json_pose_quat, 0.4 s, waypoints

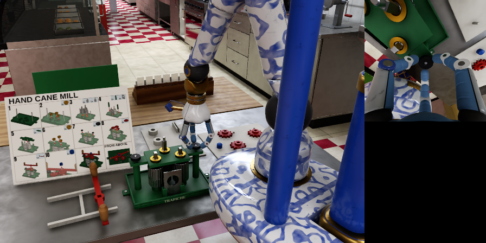R 342 79 146, 2 -1 -100, 12 -99 1, 33, tips 0 -24 145, 22 12 146, -21 11 146. Base. Camera -417 630 689, 75 -49 -44, -55 -83 -1
{"arm": {"position": [0.342, 0.079, 0.146], "rotation": [0.004, 0.998, 0.059, 0.008], "gripper": 0.033, "thumb": [0.000, -0.024, 0.145], "index": [0.022, 0.012, 0.146], "middle": [-0.021, 0.011, 0.146]}, "base": [0.000, 0.000, 0.000]}

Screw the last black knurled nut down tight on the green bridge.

{"arm": {"position": [0.340, 0.077, 0.146], "rotation": [0.001, 0.860, 0.510, 0.009], "gripper": 0.037, "thumb": [0.000, -0.026, 0.146], "index": [0.024, 0.013, 0.147], "middle": [-0.023, 0.013, 0.147]}}
